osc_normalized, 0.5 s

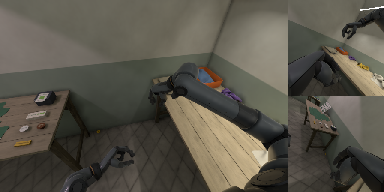R 522 -215 1148, 0 -1 -100, 78 62 0, 21, tips 17 28 123, 25 66 125, 6 65 125, -13 40 67. L 357 -33 1006, -24 -88 -41, -93 32 -15, 11, tips 17 -33 123, 25 -60 124, 6 -60 125, -13 -40 67. Base. Head -17 41. Camera 131 -25 1574, 72 -22 -66, -29 -96 0

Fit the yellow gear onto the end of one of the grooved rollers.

[0.008, 0.225, -0.275, -0.072, -0.063, 0.063, 0.30, -0.001, -0.048, 0.000, 0.003, 0.040, 0.000, 0.000, 0.049, 0.000, 0.000, 0.000, 0.000, 0.000, 0.000, 0.000, 0.000, 0.000, 0.000, 0.78, 0.000, 0.000, 0.000, 0.000, 0.000, 0.000, 0.000, 0.000, 0.000, 0.000, 0.000, 0.000, 0.000, 0.000, -0.001, 0.000, 0.000]
